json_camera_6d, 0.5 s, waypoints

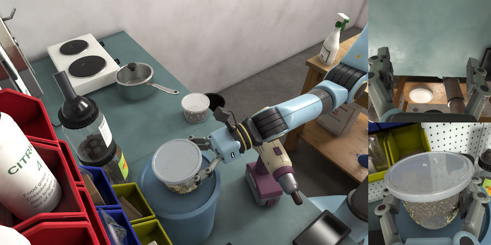R -13 103 598, -90 43 -4, -32 -60 74, 84. L 403 403 438, 6 69 72, -54 -58 61, 104. Camera 789, -6 -69 -72
{"right": {"position": [-0.013, 0.103, 0.598], "rotation": [-0.293, -0.679, -0.673, -0.316, -0.595, 0.739], "gripper": 0.084}, "left": {"position": [0.403, 0.403, 0.438], "rotation": [-0.838, 0.428, -0.338, -0.542, -0.581, 0.608], "gripper": 0.104}}

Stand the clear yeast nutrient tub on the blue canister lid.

{"right": {"position": [-0.023, 0.101, 0.597], "rotation": [-0.199, -0.720, -0.665, -0.327, -0.591, 0.738], "gripper": 0.075}, "left": {"position": [0.402, 0.404, 0.439], "rotation": [-0.838, 0.429, -0.337, -0.542, -0.580, 0.608], "gripper": 0.104}}
